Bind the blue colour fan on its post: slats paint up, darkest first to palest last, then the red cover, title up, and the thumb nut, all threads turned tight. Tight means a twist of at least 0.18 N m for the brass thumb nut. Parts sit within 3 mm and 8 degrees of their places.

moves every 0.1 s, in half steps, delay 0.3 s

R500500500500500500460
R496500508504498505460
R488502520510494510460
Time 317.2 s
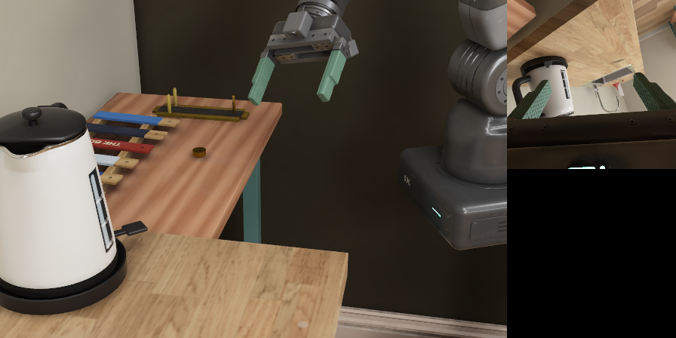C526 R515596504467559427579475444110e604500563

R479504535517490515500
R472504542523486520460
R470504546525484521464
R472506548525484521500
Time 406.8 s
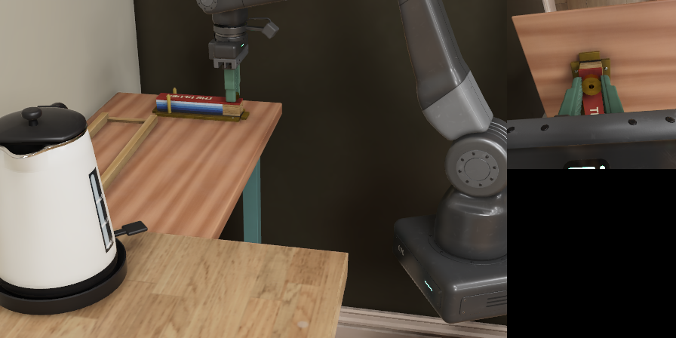C526 R491644633500600500475500403024e561551584

hold
hold
hold
R503498498500488500500
R503498498500462500500
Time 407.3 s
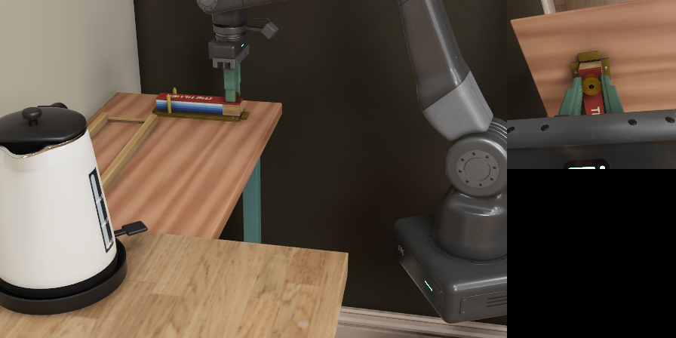C526 R491644633500600500473500404030e561551584

R502498499500434500500
R502498499500410500500
R502498499500396500500
R502498499500392500500
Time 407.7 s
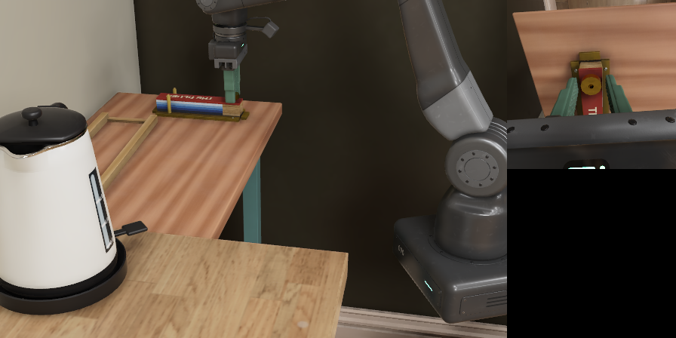C526 R491644633500600500487500401037e561551584

R503498500498390501500
R504498499498390501500
R503498498501392502500
R500498497501392502500
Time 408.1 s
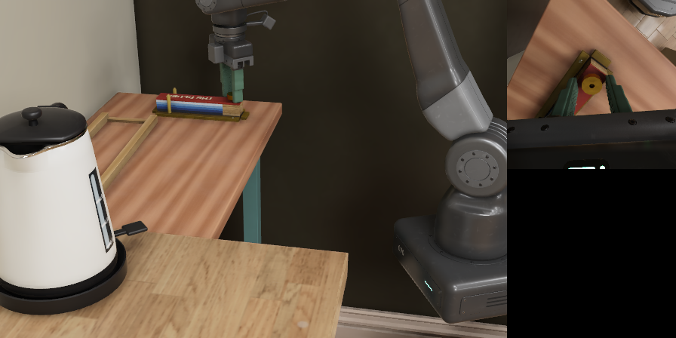C526 R491644633501600500558500418037e561551584

R502498499500390500500
R503500500499390498500
R502500499500392500500
R502498499500392500500
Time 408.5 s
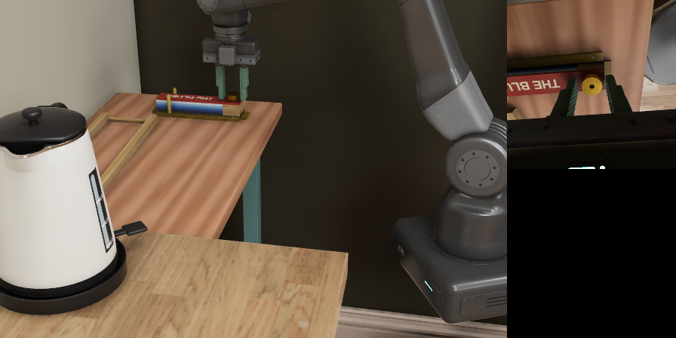C526 R491644633500600501599500488037e562551583

R503498498500390500500
R503498498500390500500
R502498499500392500500
R502498499500392500500
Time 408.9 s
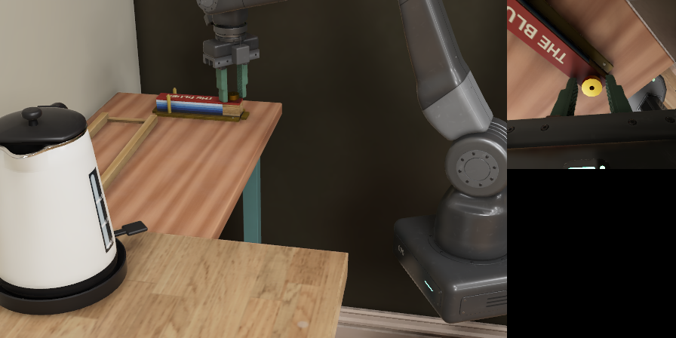C526 R491644634500600500576500566037e561551584

R502498499500392500500
R503498498500392500500
R502498496500390500500
R500498497500390500500
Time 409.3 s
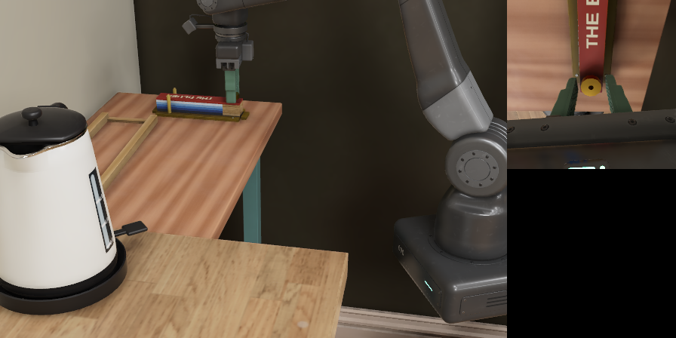C526 R491644634500600500502500600037e561551584

R502498499498392501500
R502498499498392501500
R502498499501390502500
R502498499501390502500
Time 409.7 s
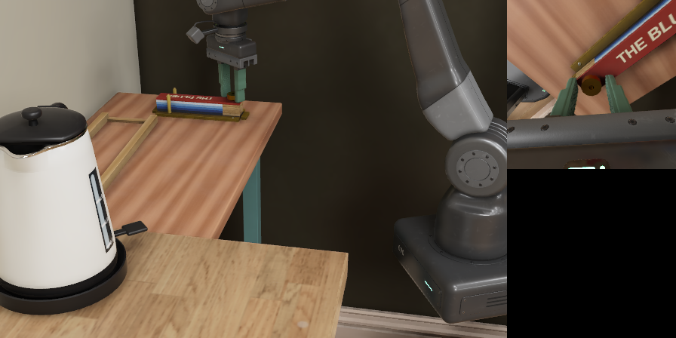C526 R491644633500600500427500569037e561551584

R503498498500392500500
R503498498500392500500
R502498499500398500500
R502498499500412500500
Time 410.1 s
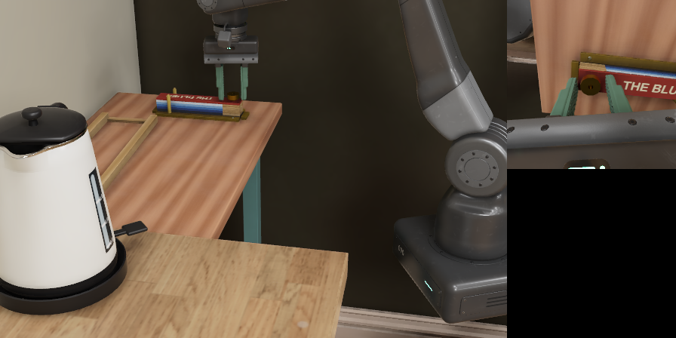C526 R491644633500600500400500492037e562551584

R502498499500436500500
R502498499500468500500
hold
hold
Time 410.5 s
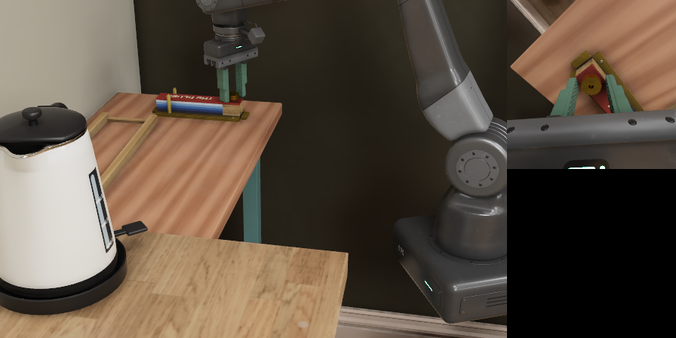C526 R491644633501600500433500426037e561551584

hold
hold
R503498498501500502482
hold
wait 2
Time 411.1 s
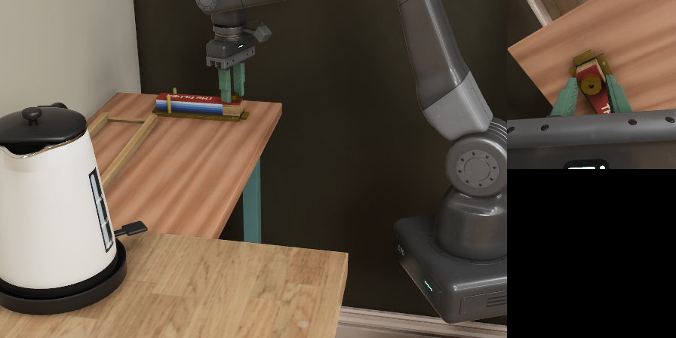C526 R491644633501600500444500417037e561551584

hold
hold
R502498499500512500492
R502498499500538500500
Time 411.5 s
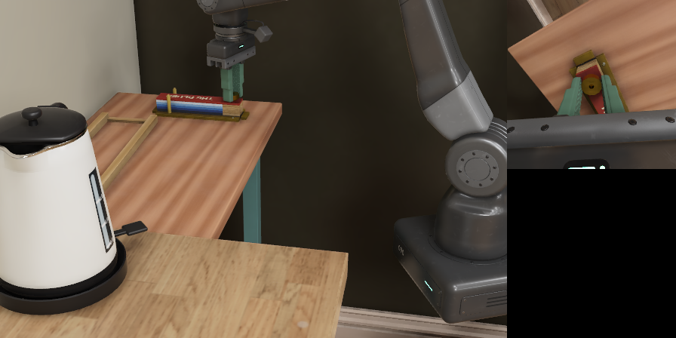C526 R491644633500600500444500417025e562551583

R502498499500566500500
R502498499500590500500
R502500499500604500500
R502500499500608500500
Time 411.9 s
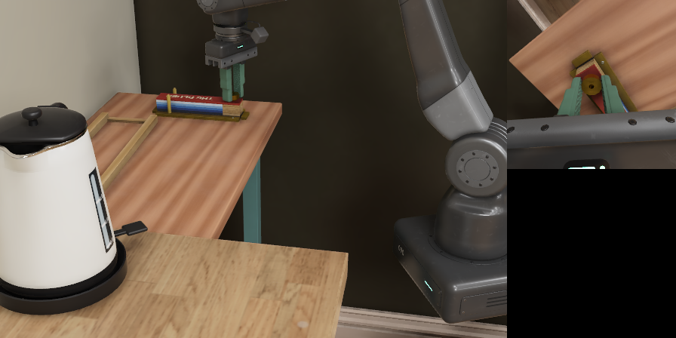C526 R491644633500600500429500430025e562551584

R502500499500608500500
R500500497500610500500
R500500497500610500500
R502500499500608500500
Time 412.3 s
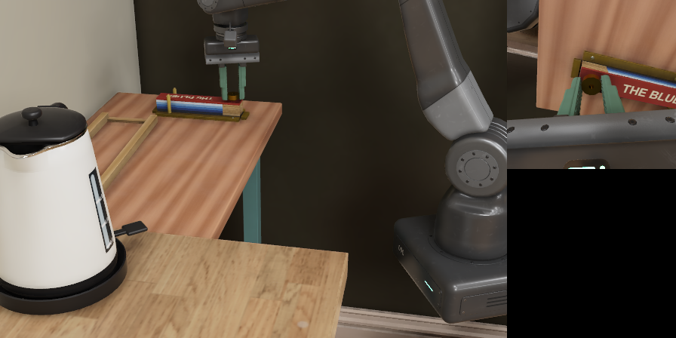C526 R491644633500600500400500500025e562551584

R502500499500596500500
R500500500500570500500
R500500500500546500500
R500500497500538500500
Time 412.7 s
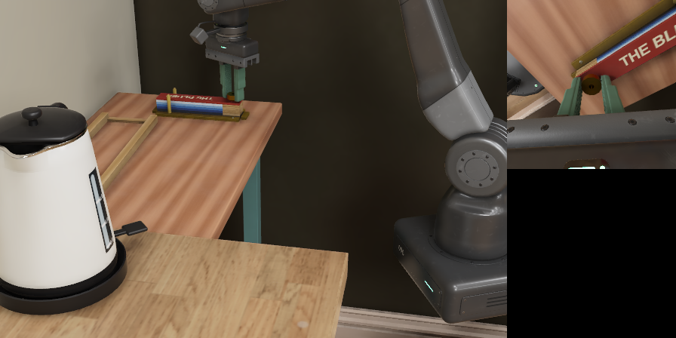C526 R492644633500600500432500573025e562551584

R500498497500536500500
R500498497500536500500
R500500500500546500500
R500500500500574500500
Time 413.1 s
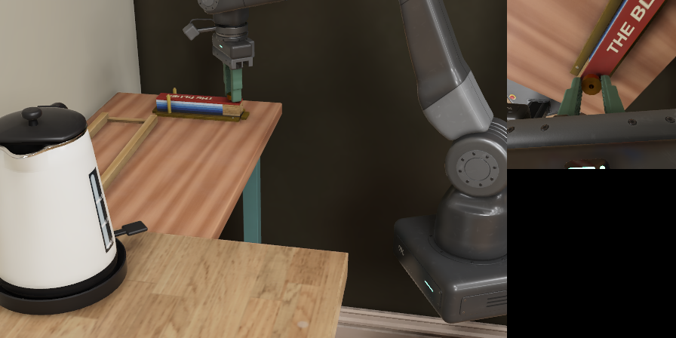C526 R492644633500600500464500593025e562551584

R500500500500600500500
R500500497500608500500
R500500497502608499500
R500500497500608500500
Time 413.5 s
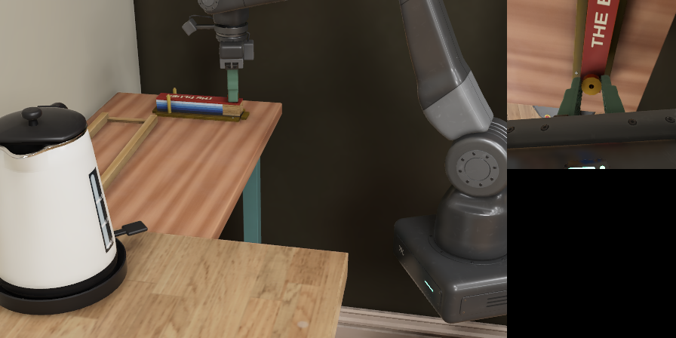C526 R492644633500600500510500599025e562551584

R500500500500610500500
R500500500500610500500
R502500499500610500500
R502500499500608500500
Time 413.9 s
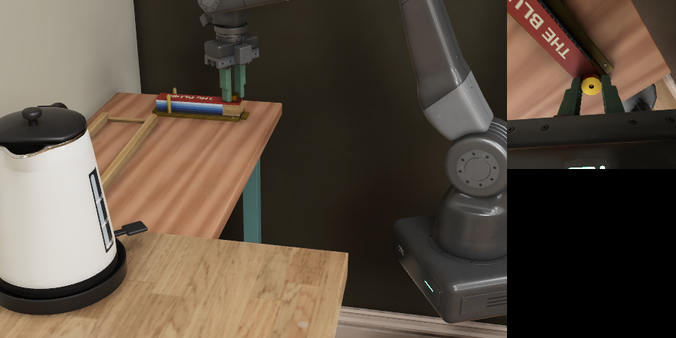C526 R491644633500600500580500559025e562551583

R502500499500608500500
R502500499499610498500
R502500499499610498500
R500500497500608500500
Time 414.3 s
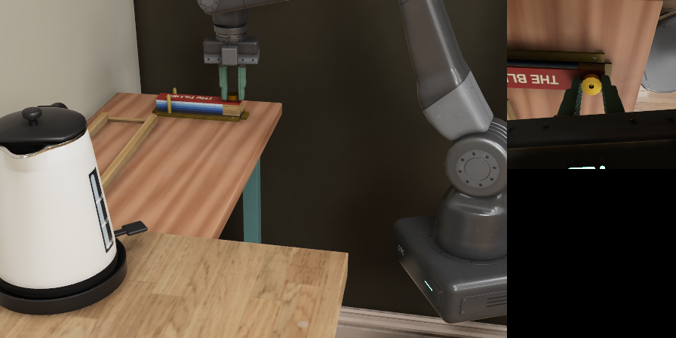C526 R491644633500600500598500480025e562551583

R500500497502608499500
R502500499499610498500
R502500499500604500500
R502500499500588500500
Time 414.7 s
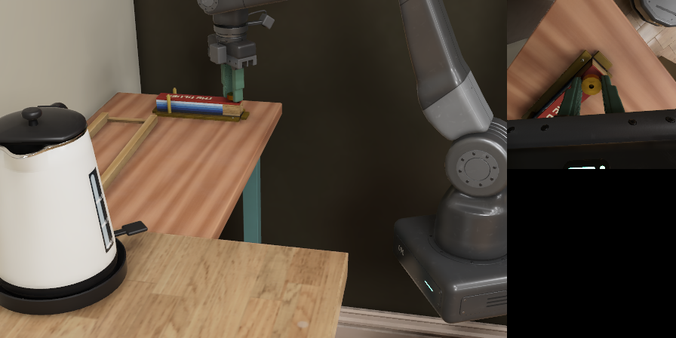C526 R491644633500600500551500414025e562551584

R500500497500562500500
R502500499500532500500
hold
hold
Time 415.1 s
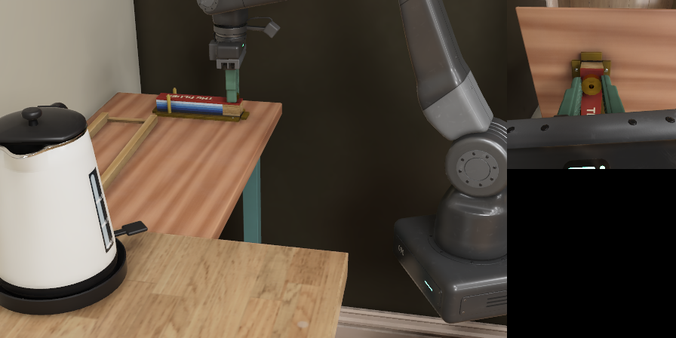C526 R491644633500600500482500402025e561551584

R502500499500498500512
hold
hold
hold
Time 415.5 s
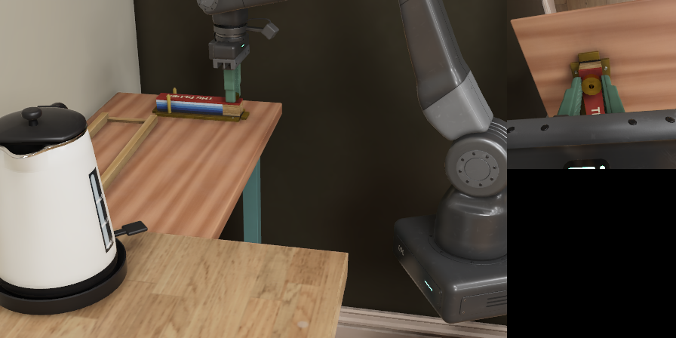C526 R491644633500600500474500403025e561551584

hold
hold
hold
R502496499500476500500
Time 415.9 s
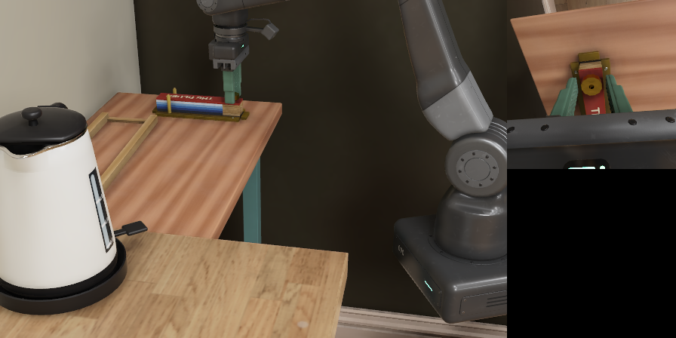C526 R491645633500600500474500403037e561551584

R502496499500446500500
R502498499500420500500
R502500499500402500500
R503498498500394500500
R503498498500392500500
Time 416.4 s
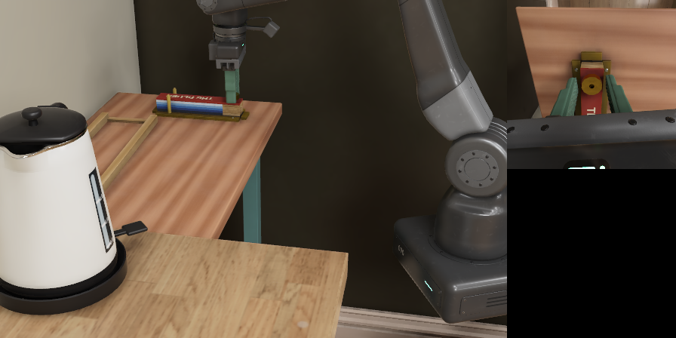C526 R491644633500600500494500400037e561551584

R502498499500390500500
R502498499500390500500
R502498499500392500500
R502498499500392500500
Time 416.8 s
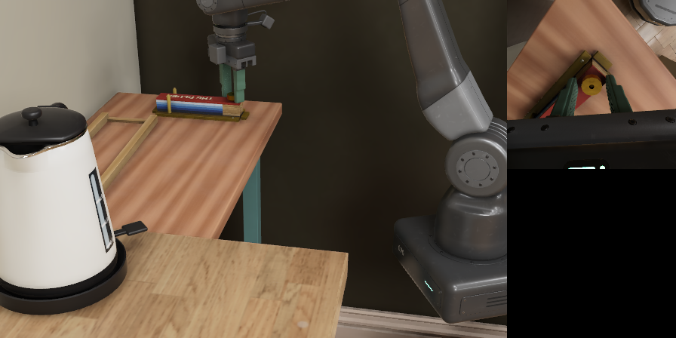C526 R491644633500600500566500425037e561551584

R502498499500390500500
R503498498500390500500
R503498498500392500500
R502498499500392500500
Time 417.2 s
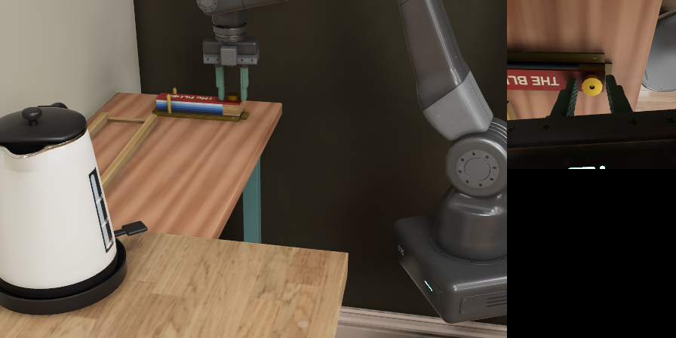C526 R491644633500600501600500499037e561551583

R502498499500392500500
R502498499500392500500
R502498499500390500500
R502498499500390500500
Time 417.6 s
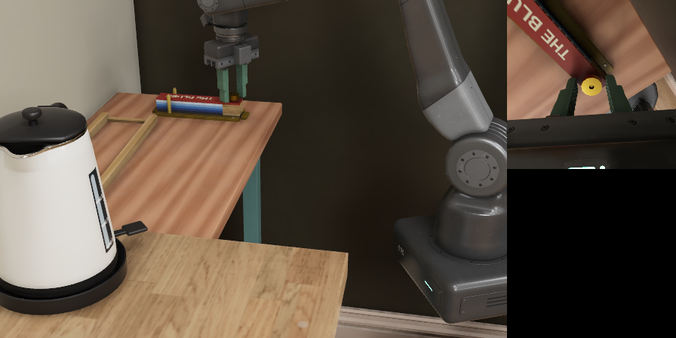C526 R491644633500600501568500573037e562551583

R503500498500392500500
R503500498500392500500
R500498497500390500500
R500498497500390500500
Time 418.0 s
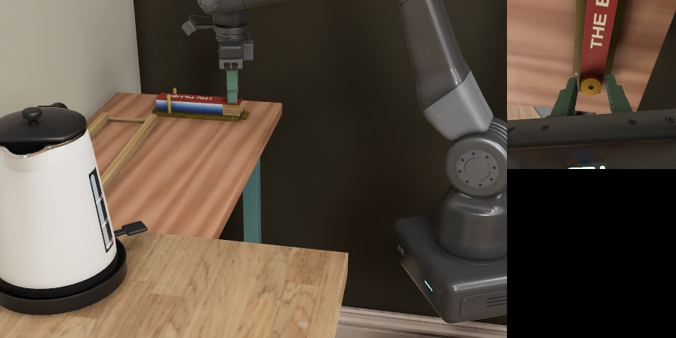C526 R491644634499600500491500600037e562551584

R502498499500392500500
R502498499500392500500
R502498499500392500500
R503498498501390502500
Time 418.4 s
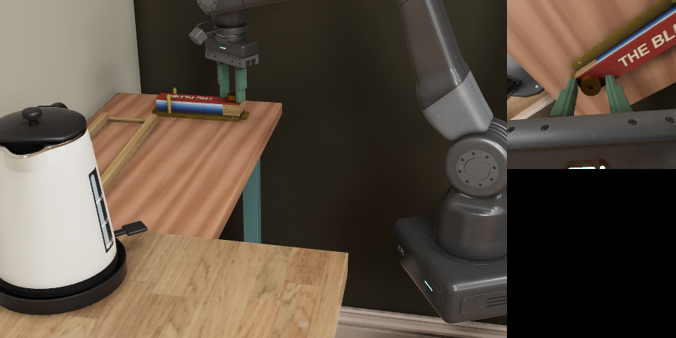C526 R491644633500600500420500560037e561551584

R503498498501390502500
R502498499500392500500
R502498499500404500500
R502498499498422501500
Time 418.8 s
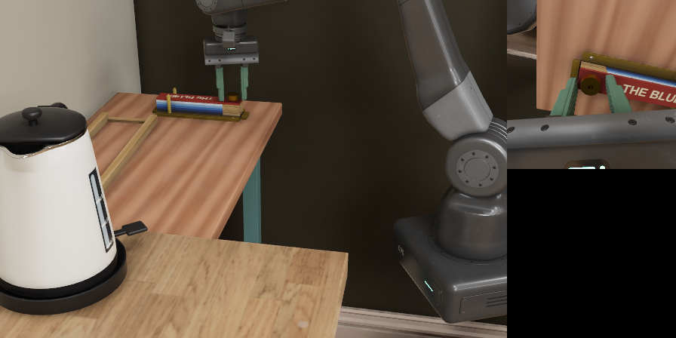C526 R491644633500600500402500481037e561551584

R503498498500454500500
R502498499500484500500
R502498499
R502498499500500500500
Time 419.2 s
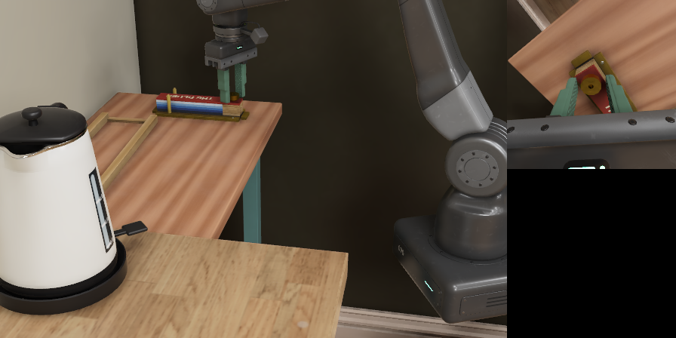C526 R491644633500600500439500421037e561551584

R503498498500500500482
hold
hold
hold
hold
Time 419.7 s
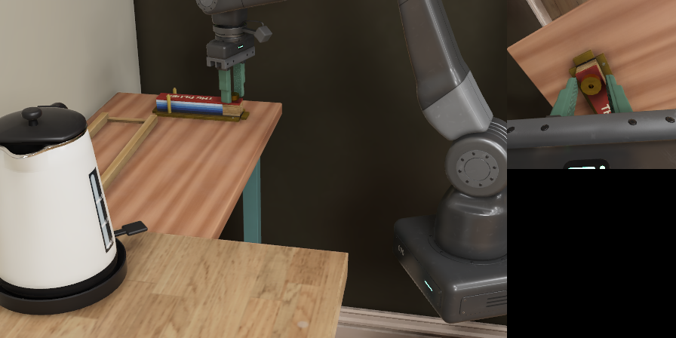C526 R491644633500600499445500417037e561551584

hold
R502498499500502500500
R502498499500524500493
R502498499501554502504
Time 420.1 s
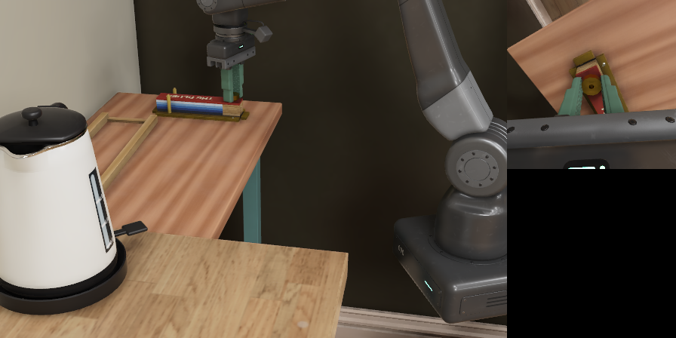C526 R491644633500600499445500417024e561551584

R502498499501580502500
R502498499500598500500
R502498499500606500500
R502498499502608499500
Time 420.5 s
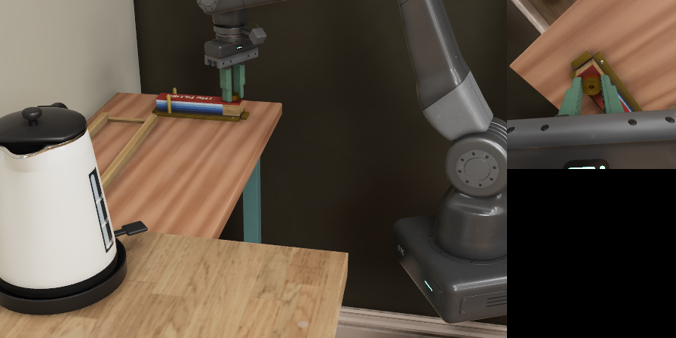C526 R491644633500600500424500436024e561551584

R500498497502608499500
R500500497500610500500
R502500499500610500500
R502498499500608500500
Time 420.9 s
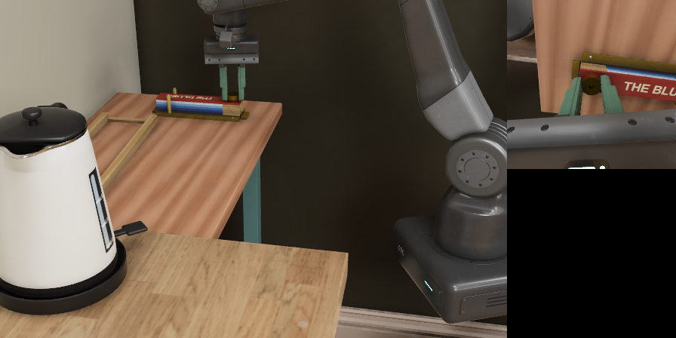C526 R491644633500600500401500510024e562551584

R502498499500608500500
R502498499500610500500
R502498499500610500500
R502498499500608500500
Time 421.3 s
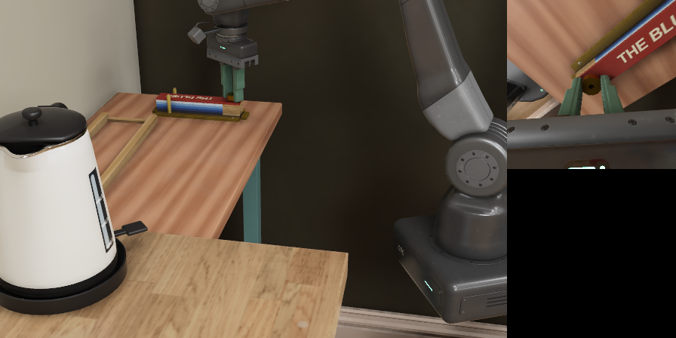C526 R491644633499600500441500581024e562551583

R502500499500608500500
R502500499500610500500
R500498497500610500500
R500498497500610500500
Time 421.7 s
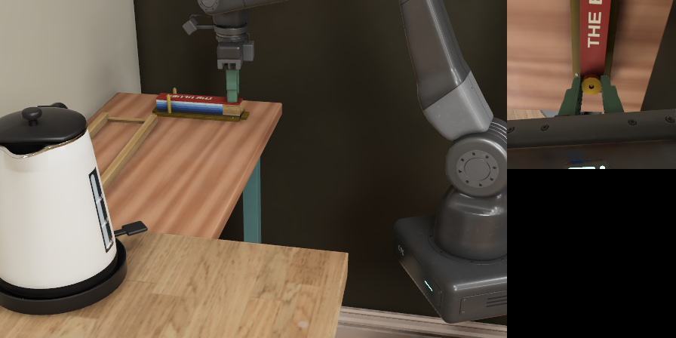C526 R492644633500600500520500598024e562551583

R500498500500608500500
R500500500500608500500
R502500499500610500500
R502498499500610500500
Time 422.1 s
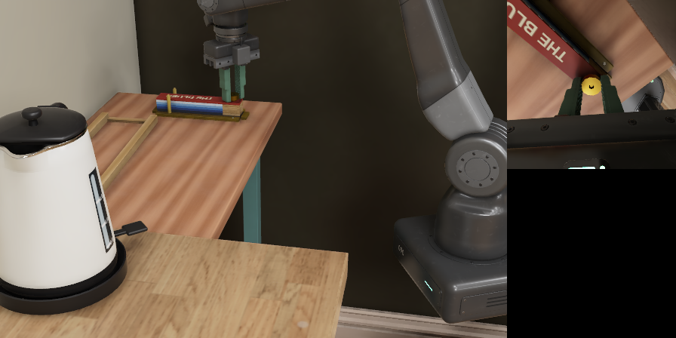C526 R491644633500600500586500551024e562551583

R502498499500610500500
R502498499500608500500
R502500499500608500500
R502500499502610499500
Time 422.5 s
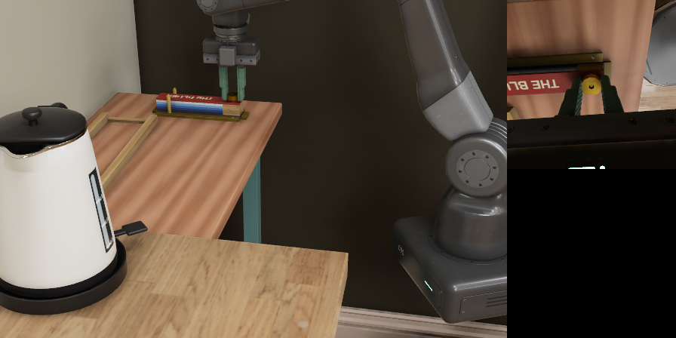C526 R491644633500600500595500470024e561551584

R502498499502610499500
R502498499500610500500
R502498499500598500500
R502498499500580500500
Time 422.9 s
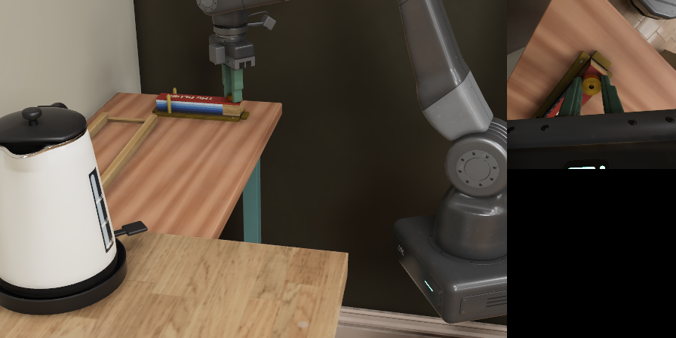C526 R491645633501600500543500410024e561551584

R502498499501552502500
hold
R502498499500508500500
hold
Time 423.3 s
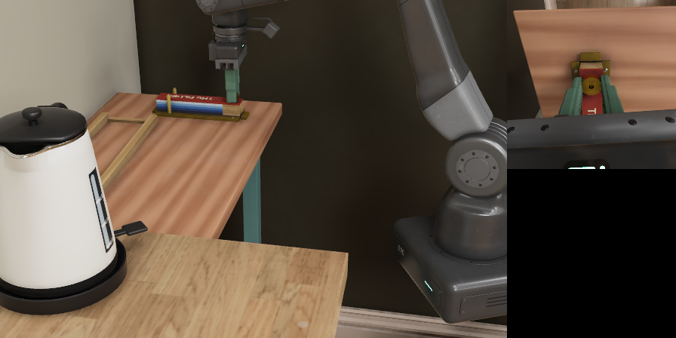C526 R491645633500600499480499402024e561551584

R502498499500504500536
hold
hold
hold
hold
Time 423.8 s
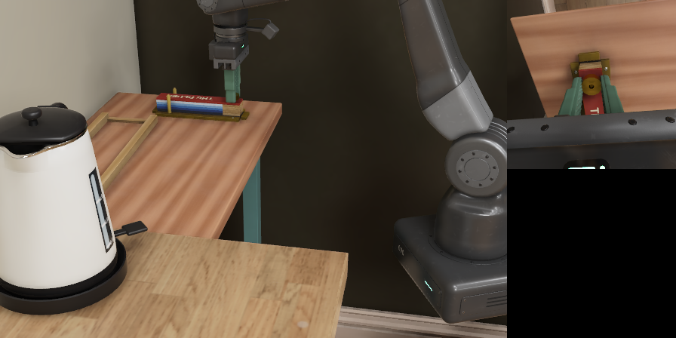C526 R491645633500600499476499403023e561551584

hold
hold
R502478499501500502500
R502450499502500503500
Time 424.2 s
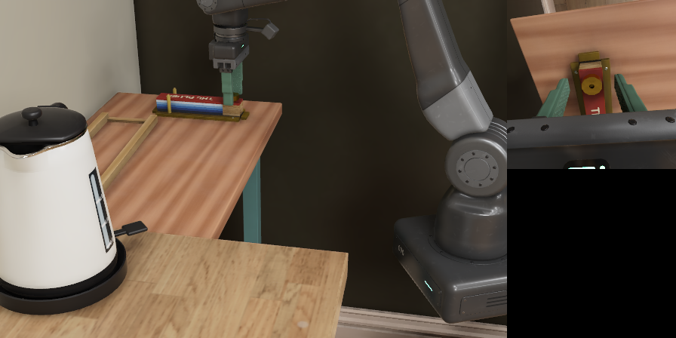C526 R491644633500600499474499403059e561551584

R499438498508502514500
R494440502515502526500
R495440504519500531500
R495440504519500531500
R494442505518500529500
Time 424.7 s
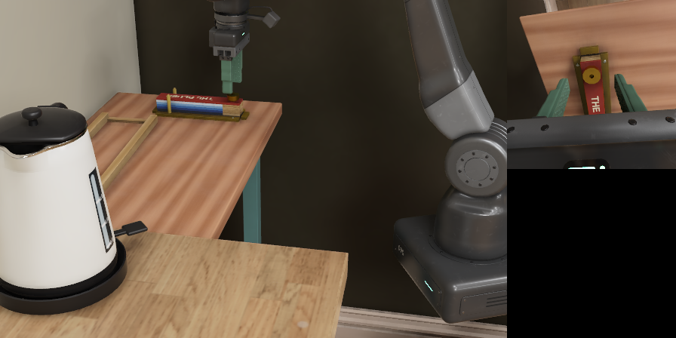C526 R491636634495600502474501404059e566549581

R495446504517498528500
R497464502509498518500
R500486500503500508500
hold
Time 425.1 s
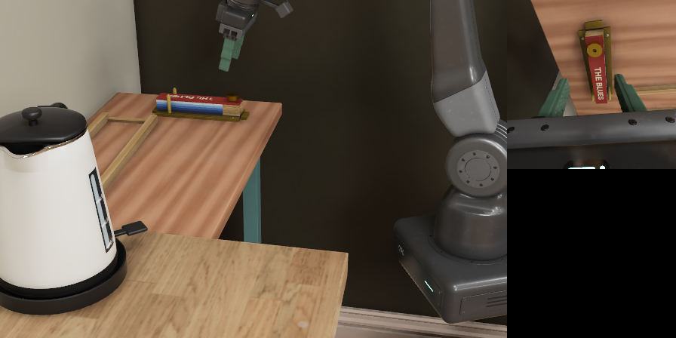C526 R489623635473595516472509404059e579543575

hold
hold
hold
hold
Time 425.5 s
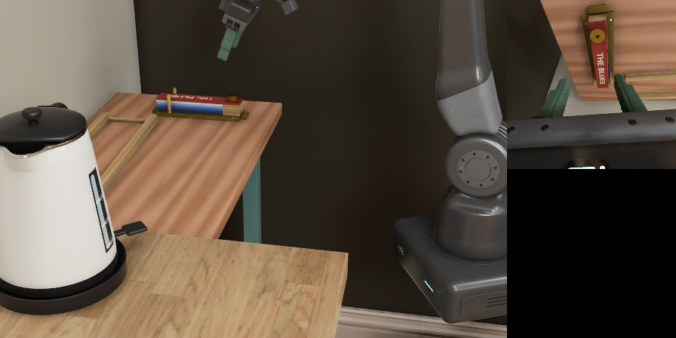C526 R489619635465591521472511405059e584542573

R502500496
hold
hold
hold
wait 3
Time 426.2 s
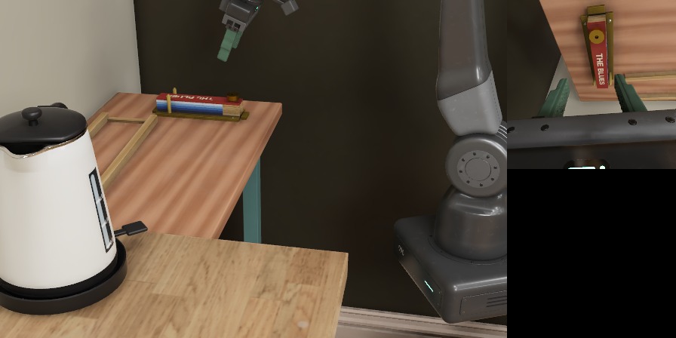C526 R489619635465591521472511405059e584542573

hold
hold
hold
hold
